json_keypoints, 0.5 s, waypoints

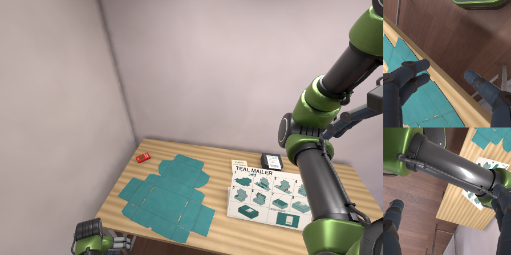R 233 -345 1571, 0 0 -100, 100 0 0, 126, tips 0 -75 146, 12 74 147, -12 74 147. L 472 205 875, 0 -54 -84, -1 84 -54, 50, tips 0 34 145, 12 -33 147, -12 -33 147. Base. Head -14 38. Camera 117 -23 1782, 77 -19 -61, -24 -97 0
{"right": {"points": [233.1, -345.2, 1691.2, 159.7, -345.1, 1571.4, 305.8, -345.1, 1570.9], "thumb": [0.0, -74.8, 145.6], "index": [11.5, 73.6, 146.7], "middle": [-11.5, 73.6, 146.7]}, "left": {"points": [471.7, 270.2, 975.5, 471.8, 234.3, 855.7, 472.2, 175.5, 893.8], "thumb": [0.0, 34.1, 145.3], "index": [11.5, -33.1, 146.7], "middle": [-11.5, -33.1, 146.7]}, "base": [0.0, 0.0, 0.000], "head": [-0.240, 0.655]}

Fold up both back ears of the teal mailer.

{"right": {"points": [234.3, -343.5, 1691.7, 160.9, -343.5, 1571.9, 307.0, -343.6, 1571.5]}, "left": {"points": [472.4, 270.9, 975.4, 472.3, 234.8, 855.7, 472.8, 176.2, 893.7], "thumb": [0.0, 34.4, 145.1], "index": [11.5, -33.2, 147.0], "middle": [-11.5, -33.2, 147.0]}, "base": [37.5, 57.3, -0.101]}
